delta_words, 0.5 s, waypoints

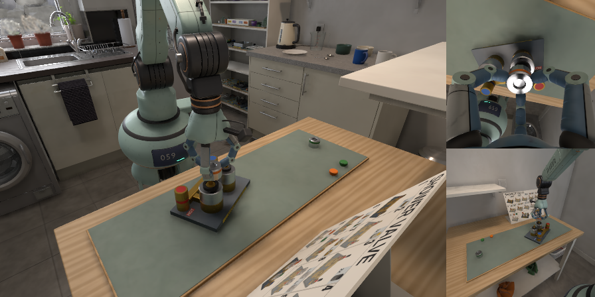R -36 339 475, 1 100 1, -91 1 -42, 37, tips 0 -30 133, 23 13 131, -20 12 131. Base. Camera 469, -1 51 86, 100 2 0

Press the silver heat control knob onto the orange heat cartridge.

R left 5 down 1 near 3 tipaway 0 close 15t500515492i482485487m515491491 B500500500
